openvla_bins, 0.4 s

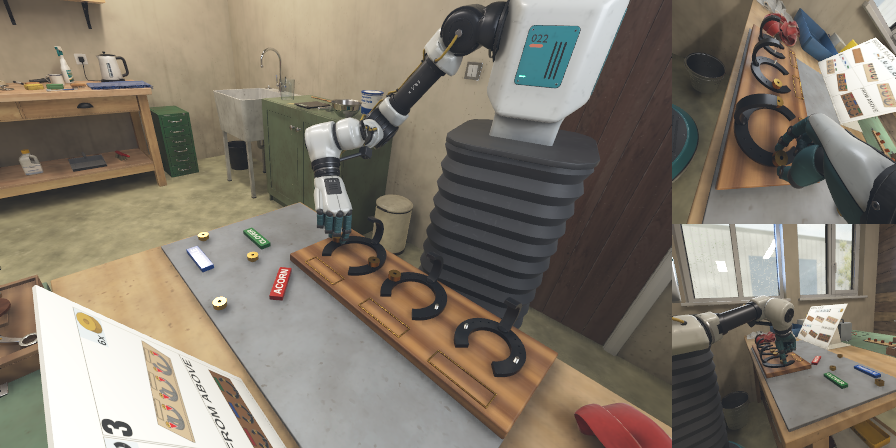R 4 28 743, -5 87 50, 28 49 -83, 7, tips 6 31 124, 23 60 126, 7 45 70, -10 42 62, -21 40 56. Base. Camera 447, 5 -87 -50

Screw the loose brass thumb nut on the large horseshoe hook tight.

128 128 128 128 128 128 0 131 129 127 124 128 128 128 128 128 128 128 128 128 128 128 128 128 128
